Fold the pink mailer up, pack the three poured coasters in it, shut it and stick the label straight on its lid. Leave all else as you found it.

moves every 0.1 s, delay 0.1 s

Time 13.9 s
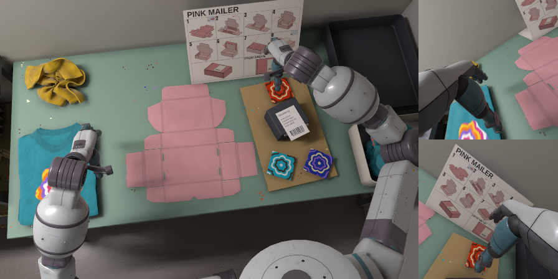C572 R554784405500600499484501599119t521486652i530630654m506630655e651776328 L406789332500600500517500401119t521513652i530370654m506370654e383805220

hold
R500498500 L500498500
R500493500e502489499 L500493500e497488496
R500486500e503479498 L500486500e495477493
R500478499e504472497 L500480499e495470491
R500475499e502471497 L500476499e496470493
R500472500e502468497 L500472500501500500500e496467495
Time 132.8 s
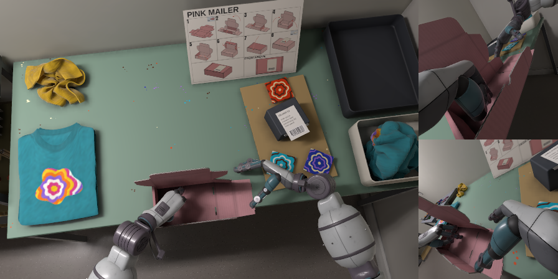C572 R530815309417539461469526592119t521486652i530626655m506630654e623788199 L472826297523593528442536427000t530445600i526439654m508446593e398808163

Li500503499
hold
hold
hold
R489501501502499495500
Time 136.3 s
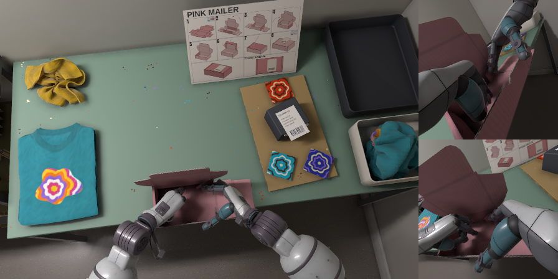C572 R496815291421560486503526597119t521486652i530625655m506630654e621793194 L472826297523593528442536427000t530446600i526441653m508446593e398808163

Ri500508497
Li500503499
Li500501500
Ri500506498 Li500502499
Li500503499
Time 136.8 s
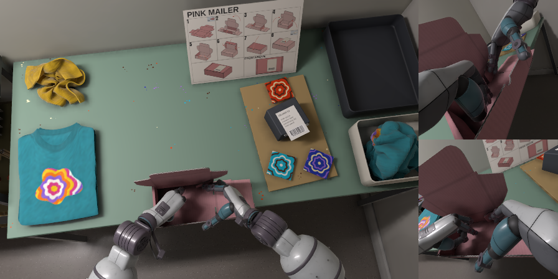C572 R496815291421560486503526597119t521486652i530629654m506630654e621793194 L472826297523593528442536427000t530446600i526440654m508446593e398808163

hold
hold
Ri500501499
hold
Ri500501500
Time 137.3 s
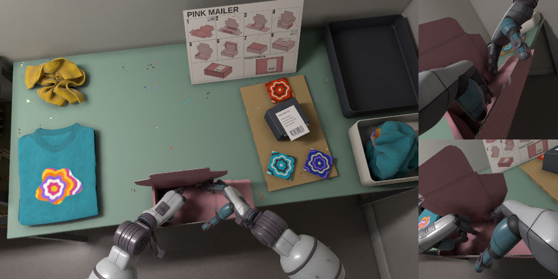C572 R496815291421560486503526597119t521486652i530632653m506630654e621793194 L472826297523593528442536427000t530446600i526440654m508446593e398808163

hold
Ri501503499
R499502501
hold
hold
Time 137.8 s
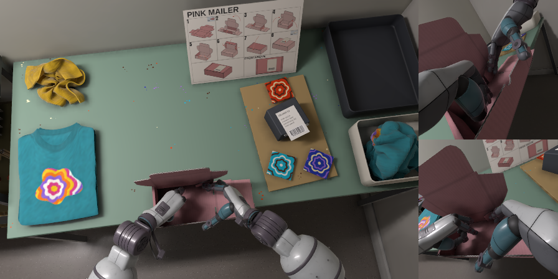C572 R496815291421560486503526597119t521486652i530632653m506630654e621793194 L472826297523593528442536427000t530446600i526440654m508446593e398808163

Ri500499500
hold
R505501499500498500500
R513501494500495500500
R522501492500493500500i500500501
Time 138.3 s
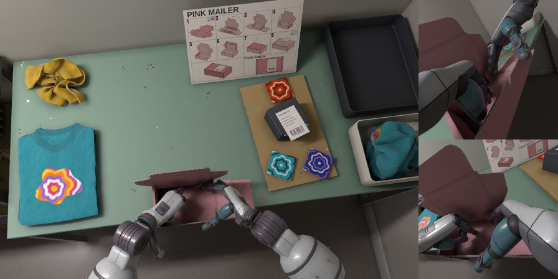C572 R496816290421560486502526597119t521486652i530630653m506630654e622793194 L472826297523593528442536427000t530446600i526440654m508446593e398808163

R528500494500491501500
R532500500500490501500
R533501506500490500500
R536503501501491501500 Li501504499
R540503486503493504500
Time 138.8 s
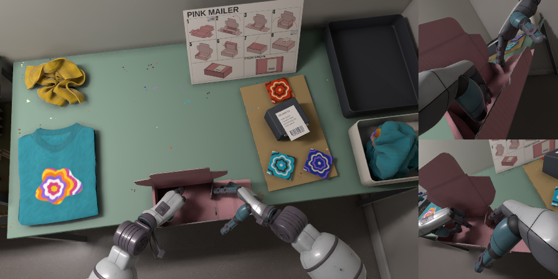C572 R511815288424560474487525596119t521486652i530629654m506630654e633784192 L472826297523593528442536427000t530446600i526440654m508446593e398808163

R543504472505495505500 L500511500
R541504463507497505500
R533505458506499504500
R522506452505502502500e536475457
R506506452503505500500 Li500504499
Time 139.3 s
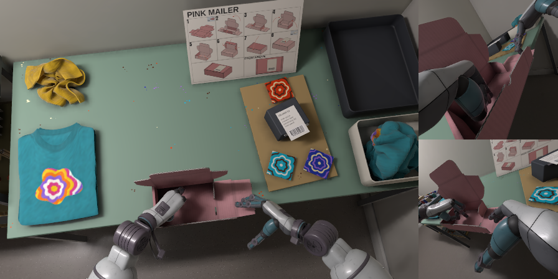C572 R530817274422557474479514597119t521486652i530629654m506630654e651776174 L472826297523593528442536427000t530446600i526440654m508446593e398808163

R491506458502506499500
R479505473501505498500
R473504490501503498500
R476502507500501498500
R484501519
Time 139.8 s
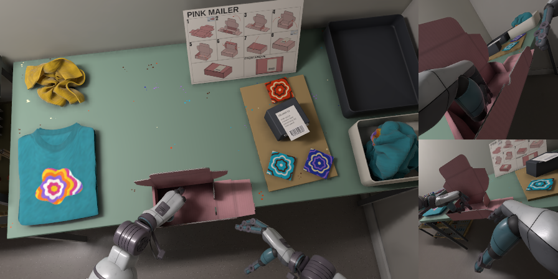C572 R526819257422560484487510599119t521486652i530629654m506630654e655775161 L472826297523593528442536427000t530446600i526440654m508446593e398808163

R491500528500497499500 Li500503499
R493500531500494499500
R489500529500491500500
R483500526500490500500
R476500518500489500500i500503499
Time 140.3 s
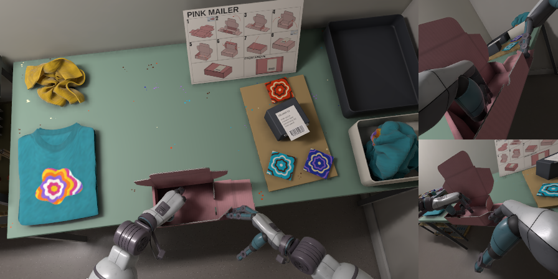C572 R520819268424561478480510597119t521486652i530627654m505630654e648780174 L472826297522593528442536427000t530446600i526440654m508446593e398808164

R472500509500489500500i500504499
R473501498500489500500
R479502490500490500500i501503499
R486502488500492500500
Ri501503499
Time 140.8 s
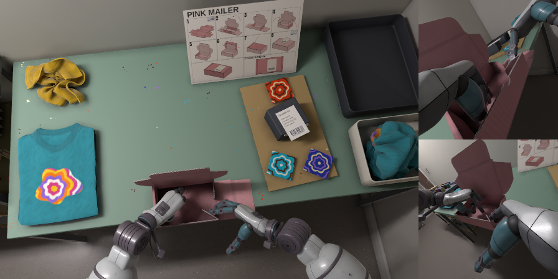C572 R508819270429561464462510592119t521486652i529629654m506630654e638784185 L472826297523593528442536427000t530446600i526440654m508446593e398808164

R499501499
Ri501500500
hold
Ri501498501
hold
Ri500497501
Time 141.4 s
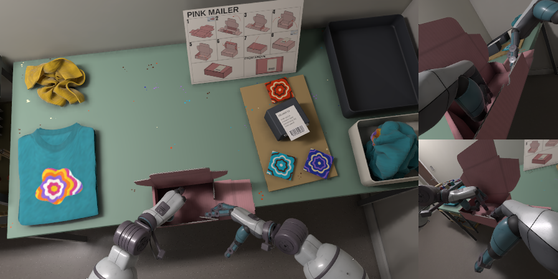C572 R506819268431561462459510591119t521486652i530632653m506630654e637785186 L472826297523593528442536427000t530446600i526440654m508446593e398808164

hold
hold
Li500503498
hold
hold
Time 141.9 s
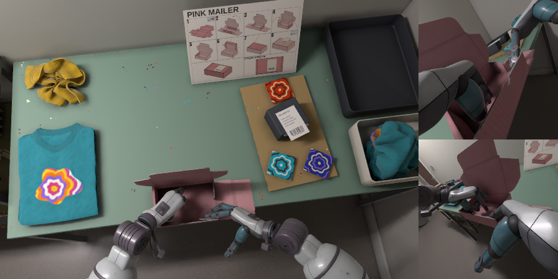C572 R506819268431561462459510591119t521486652i530628654m506630654e637785186 L472826297523593528442536427000t530446600i526441654m508446593e398808164

Ri500502499 Li500501499
hold
Ri500503499
R500501500 Li500500499
Ri500504499
Li499499500
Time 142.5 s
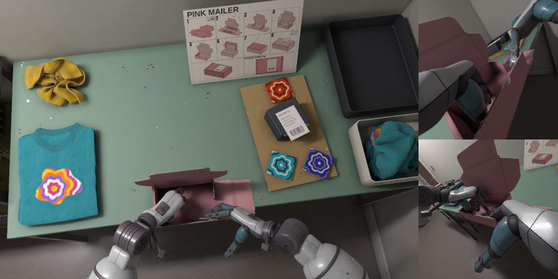C572 R506819268431561462459510591119t521486652i530630653m506630654e637785186 L472826297523593528442536427000t530447600i526441653m508446593e398808164

Li499498500
Li499497500
Ri500499500
Ri500498501 Li499496501
hold
R500501502i500497501 Li499496501
R506501508500503500500 Li499495501
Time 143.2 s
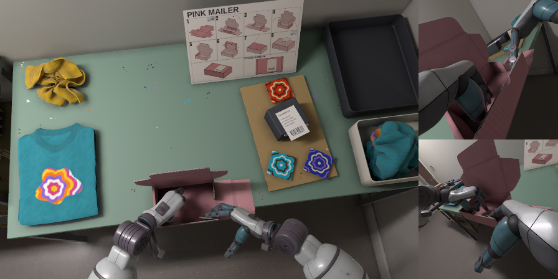C572 R506819268431561462459510591119t521486652i530632653m506630654e637785186 L472826297522593528442536427000t530446600i526440654m508446593e398808163

R513500515500508500500
R523501513500511500500 Li499494501
R530501506499513501500e522487480
R538500499498513505500 Li498494501
R545499496497513510500i500501500 Li498493501
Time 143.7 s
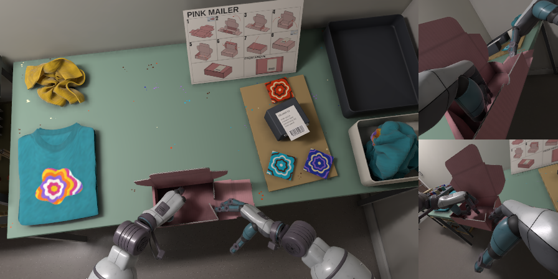C572 R514819272426561471472511595119t521486652i530629653m506630654e642782181 L472826297523593528442536427000t530446600i526440654m508446593e398808163

R549503487497513513500
R549505481498512513500e534474455 Li498493502
R543506478500510511500e528476458 Li498492502
R534505481501507509500e517488462 Li498494501
R519505488500504505500e507499473
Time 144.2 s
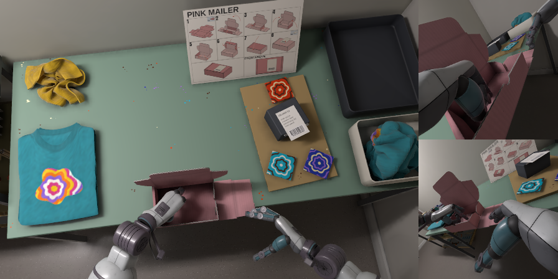C572 R537818266412545488491509599119t521486652i530630653m506630654e659770160 L472826297523593528442536427000t530446600i525438654m508446593e398808163

R507503496e501502488 Li498494501
R500501501500500501500e499502498 Li498493501
Re500501500
Li498492502
hold
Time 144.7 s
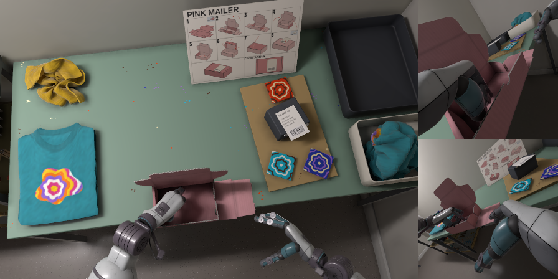C572 R542819262409541491494508599119t521486652i530630653m506630654e660770153 L472826297523593528442536427000t530446600i526439654m508446593e398808163

hold
Li498493501
hold
Li498492501
hold
Li498491502
R500502501
R502510497500503500500
R504520493500505500500
R504529494501506500500
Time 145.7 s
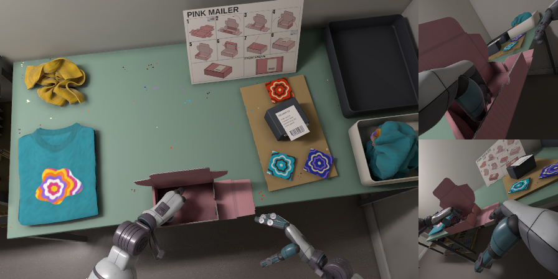C572 R543821262409541493496508600119t521486652i530630653m506630654e661770153 L472826297523593528442536427000t530446600i526439654m508446593e398808163

R502533499501506500500 Li498491502
R498531506 Li498491502
R494524513500502500500
R490515515
R487508515 Li498490502
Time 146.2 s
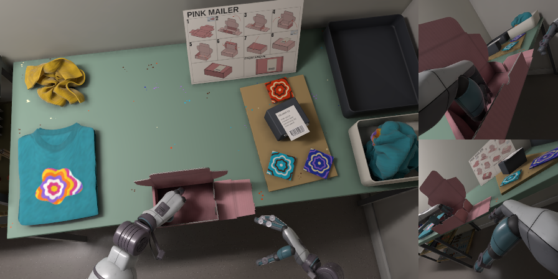C572 R542834263409540500503507600119t521486652i530630653m506630654e655780148 L472826297522593528442536427000t530446600i526439654m508446593e398808163

R486504513
R487502512
R492501508
hold
hold
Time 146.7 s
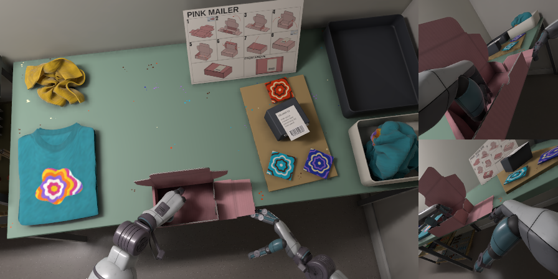C572 R536835268409541500503507600119t521486652i530630653m506630654e652782156 L472826297522593528442536427000t530446600i525438654m508446593e398808163

Li498490502
R500501501
R500492501e507488506
R499481501e510483508
R498473502e508488503 Li498490502
R494472501
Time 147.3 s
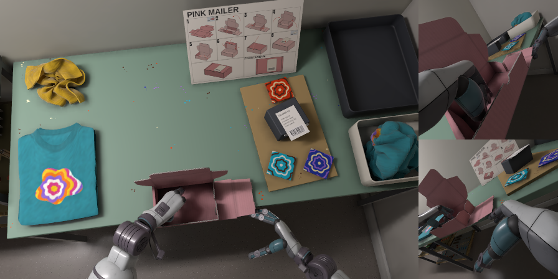C572 R536831268409541501504507600119t521486652i530630653m506630654e654778158 L472826297522593528442536427000t530446600i525437654m508446593e398808163

R491470501
R488471500
R485473499i501500500
R483474499 Li499494501
R479477499
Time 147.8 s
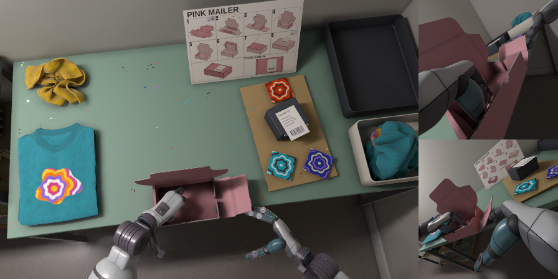C572 R531817268409541500503507600119t521486652i529630653m506630654e653781155 L472826297522593528442536427000t530445600i525435655m508446593e398808163

R477479500 Li499495501
R474482499
R472485498i501500500
R470489498 Li499496501
R469493498
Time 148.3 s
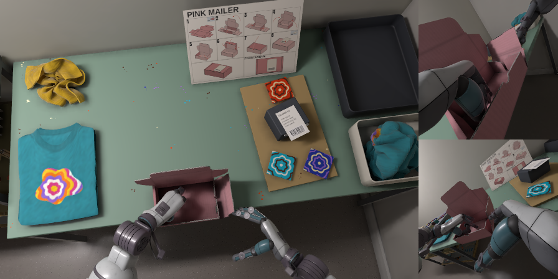C572 R519806266409541500503507600119t521486652i529630653m506630654e643792154 L472826297522593528442536427000t530445600i525436655m508446593e398808163

R470497498i502500500 Li499497500
R473499498 Li499498500
R482499499 Li499499500
R491500500500500500500i499500500 Li500499500
Rm502499501
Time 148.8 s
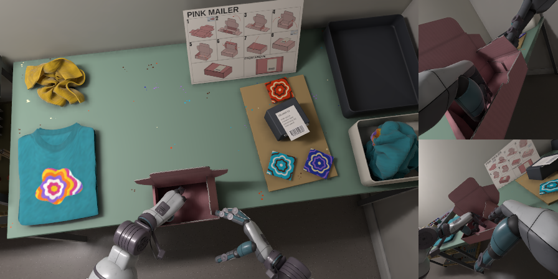C572 R506804265409541501504507600119t521486652i531629654m504631654e631803155 L472826297522593528442536427000t530445600i525437655m508446593e398808164

Li499497500
Rm502498501
Rm503498501
hold
Rm503498502
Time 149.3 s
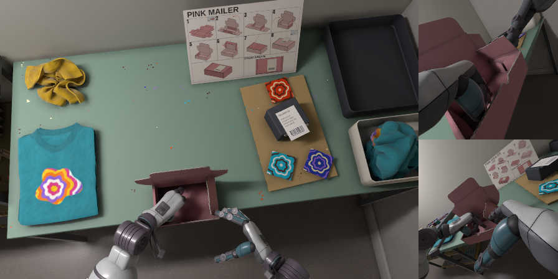C572 R506803265409541502506507600119t521486652i530630653m505631654e629805154 L472826297522593528442536427000t530445600i525437654m508446593e398808163

hold
hold
R496503500m502497501
hold
hold
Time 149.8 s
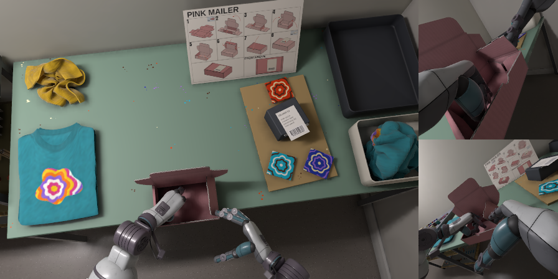C572 R506803265409542502506506600119t521486652i530630653m506631655e629805154 L472826297522593528442536427000t530445600i525437654m508446593e398808163

Rm501497501
hold
hold
Rm501496501
hold
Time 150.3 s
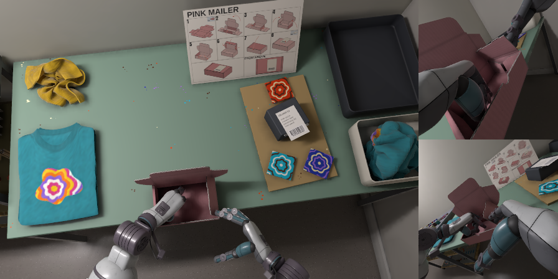C572 R506803265409542503506506600119t521486652i530630653m506631655e629805154 L472826297522593528442536427000t530445600i525437654m508446593e398808163

hold
Li499498500
R498503500t500506501i500495501m500496500
R507501500t500510501i500492501m500494500
R518499499t500511501i500490501m500491500
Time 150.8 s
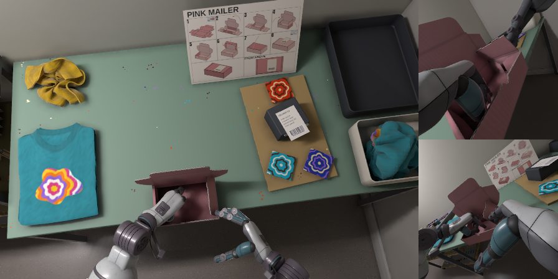C572 R506803266409541502506506600119t521488652i530628654m506631654e629805154 L472826297522593528442536427000t530445600i525437654m508446593e398808163

R529498496t500511500i500490500m499489500
R535498493t500510500i500489500m499490500
R534496493501496497500t500510500i500489500m500490500
R529494495502493493500t500510500i500490500m500490500
R520493502503490489500t500511500i500490500m500489500
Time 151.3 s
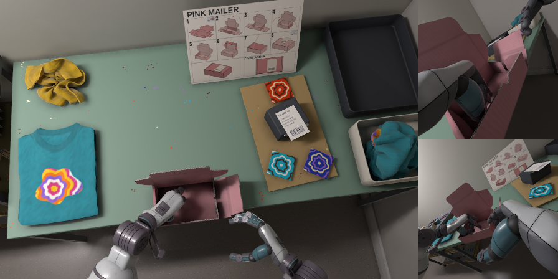C572 R520802262409542500502506600086t521506653i530610655m506615654e645791152 L472826297522593528442536427000t530445600i525437655m508446593e398808163

R511493508504488487500t500511500i500490500m500489500
R506491513504487486500t500510500i500489500m500489500
R504491514504487485500t500509500i500495500m500489500
R503492514504487485500t500501500i500495500m500495500
R502492513504487485500t500501500i500496500m500495500
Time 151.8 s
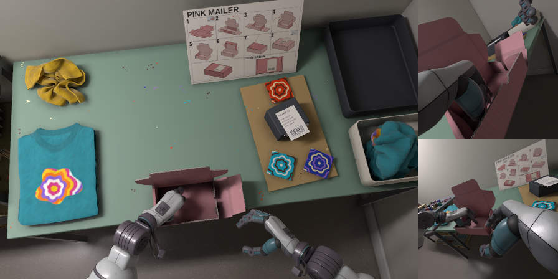C572 R526798265423562486483501599054t521522653i530595655m506597654e655772167 L472826297522593528442536427000t530445600i525437654m508446593e398808163

R502492513504487485500t500499500i500499500m500499500
R503492514504487485500t501509499i500495499m500496499
R502492514504487485500t500501500i500499500m500498500
R502492513505487485500t500504500i500497500
R502492513505487485500t499498501i500501501
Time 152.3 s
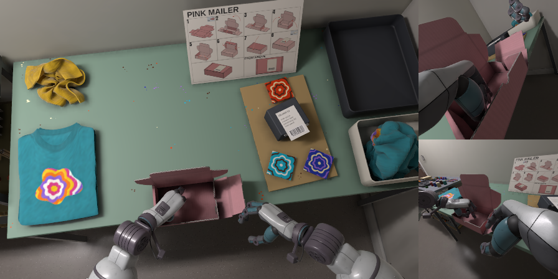C572 R529795271446581476461501592044t522527653i530590654m506592654e652767183 L472826297522593528442536427000t530445600i525437654m508446593e398808163

R502493513504488485500i500501500
R501493512504488485500
R501493512504487485500
R502493513505487485500
R502493513505487486500
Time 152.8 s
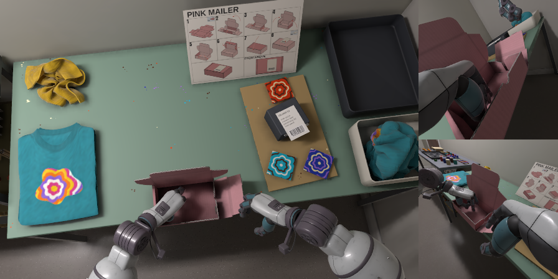C572 R531792277475593475442507581046t521525654i530591654m506592654e645764197 L472826297522593528442536427000t530446600i525437654m508446593e398808163

R502493513505487487500 Li500498500
R502494513504485487500
R502496514504484488500
R502497515505483490500
R502498515504482493500
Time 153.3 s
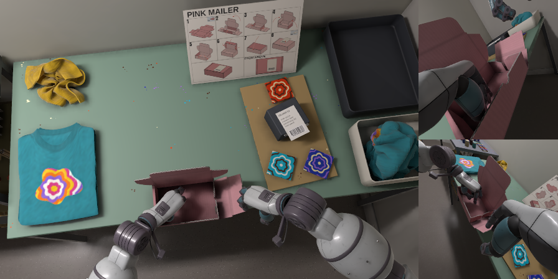C572 R534788283503598480426516565046t521525654i530591654m506592654e638759210 L472826297522593528442536427000t530446600i525437654m508446593e398808163

R503497515504482495500
R504499516503481498500
R503500516503481500500
R504501516502481501500
R504502516502481502500
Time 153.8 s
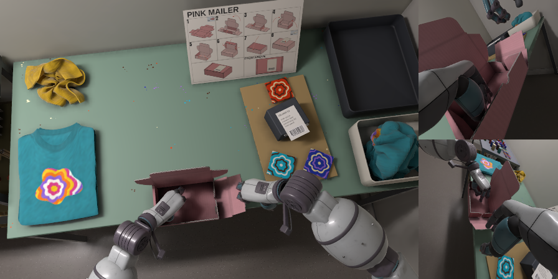C572 R536787291515598491410518539046t521525654i530591654m506592654e633757217 L472826297522593528442536427000t530446600i525437654m508446593e398808163

R504503516501481504500
R504504516501481506500
R506507515501482508500
R507510514501484511500
R508513512501487514500 Li499499500
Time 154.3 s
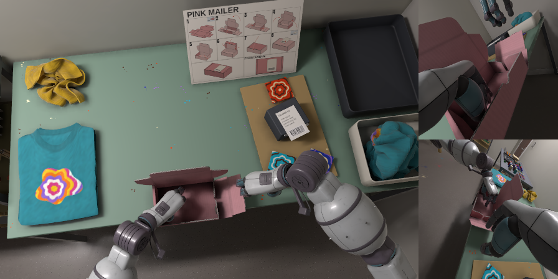C572 R538788299509600498401509507046t521525654i530591654m506592654e629758219 L472826297522593528442536427000t530446600i525437654m508446593e398808163

R509516510500489516500
R510519508499493517500e501515489
R509521506499496518500
R509522503498499519500
R509523501498500520500
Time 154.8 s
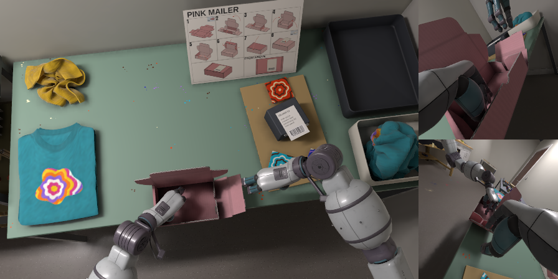C572 R541796303480598498403480490046t521525654i530591654m506592654e628765215 L472826297522593528442536427000t530446600i525437654m508446593e398808163

R509523502498500520500
R508522502498500518500
R504515502498500512500
R502507501
hold
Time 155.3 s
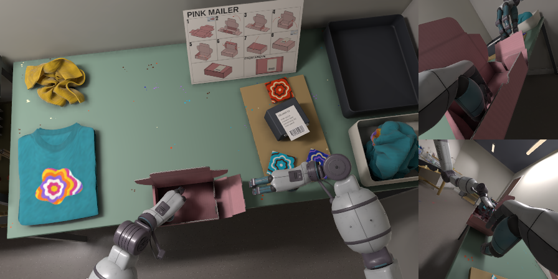C572 R544805303450587495414450491046t521525654i530591654m506592654e625777208 L472826297522593528442536427000t530446600i525437654m508446593e398808163

hold
hold
hold
hold
R497512501500500503500
R495523502499500505500
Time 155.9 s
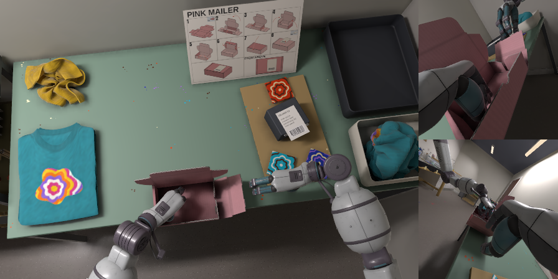C572 R544805303450587495414450491046t521525654i530591654m506592654e625777208 L472826297522593528442536427000t530446600i525437654m508446593e398808163

R494532502498499507500
R494530502499499508500e485513500
R487524500499500506500
R480513499500500504500
R474500499500500501500
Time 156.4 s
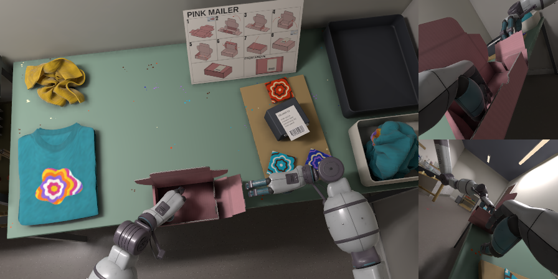C572 R540818304441580493420440491046t521525654i530591654m506592654e619784207 L472826298522593528442536427000t530446600i525437654m508446593e398808163

R473491498500500499500
R472486498500500497500
R472486498501500497500
R472487498501500497500e498497505
R471488497500501496500e498496506
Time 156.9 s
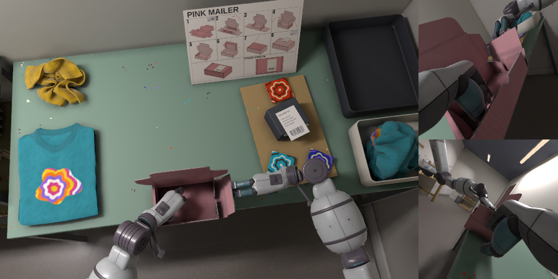C572 R526814302442581493419442491046t521525654i530591654m506591654e615786209 L472826297522593528442536427000t530446600i525437654m508446593e398808163

R471490497500501496500e496496507
R471491498501500496500
R473494498
R474495498500500498500 Li500498500
R475500498500500497500
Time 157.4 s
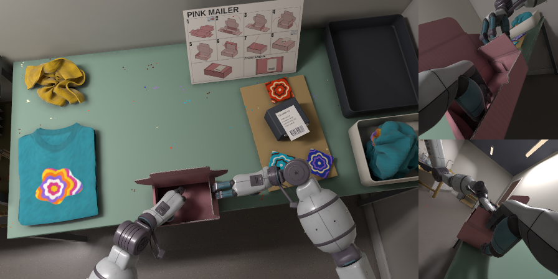C572 R512808301448585494415447491046t521525654i530591654m506590654e612784212 L472826297522593528442536427000t530446600i525437654m508446593e398808163

R474503498501500495500i500504501
R477510498501500491500i500505501m500501501
R480515499501500487500i501506501
R487517500502500485500
R493517500502500485500i501500500m500501500
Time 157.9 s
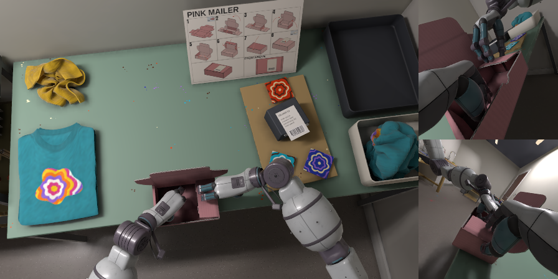C572 R501811299459591495410459490046t521524654i530592655m506591654e607782217 L472826297522593528442536427000t530446600i525437654m508446593e398808163

R498512501501500490500i500498500
Rt500500499
R500502501500500499500
hold
hold
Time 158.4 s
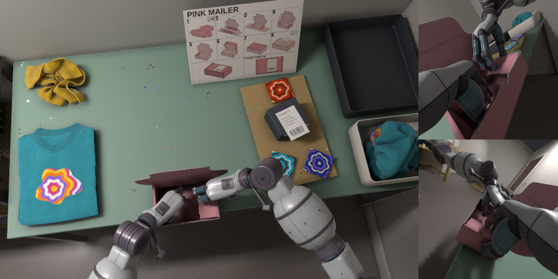C572 R500816299472596497405472489047t521524653i530591655m506592654e606780220 L472826297522593528442536427000t530446600i525437654m508446593e398808163

hold
R500505501500500496500t500501500i500498499e501495504
R500508501501500493500t500504500i500494500e500492507
R500509501501500491500
R501509501501500491500t500504500i500501500
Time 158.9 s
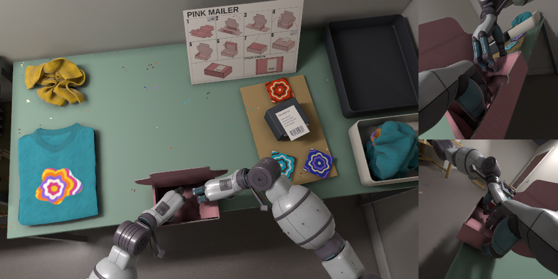C572 R500817299478598498403478489043t521526653i530588655m506592654e606778221 L472826297522593528442536427000t530446600i525437654m508446593e398808163

R502508502501500492500t500503500
R503507502501500493500t500503500
R502507502500500494500t500503500
R501506501500500494500t500503500
R501505501501500495500t500503500 Li499498500
